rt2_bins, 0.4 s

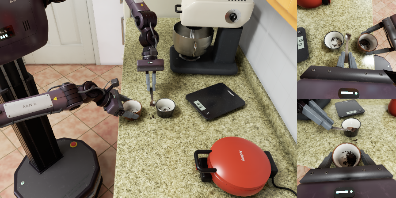R 452 226 35, 43 66 -62, 84 -54 0, 83. L 462 337 79, 45 -44 -78, -71 -70 -1, 11. Camera 962 -299 762, -46 57 -68, 77 64 2

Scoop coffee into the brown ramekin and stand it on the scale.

0 128 128 128 128 128 128 93 102 106 131 131 139 82 255
